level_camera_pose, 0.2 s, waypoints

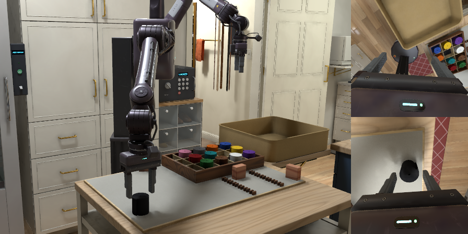R -98 446 1056, 0 100 0, -83 0 -56, 64. L 300 150 1818, 0 100 0, 2 0 -100, 110. Base. Camera 523, 0 21 98, 100 -1 0
R476612514500600500417500444064 L575537705500600500502500400110 B500500500

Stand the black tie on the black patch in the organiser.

R476615514500600500417500444064
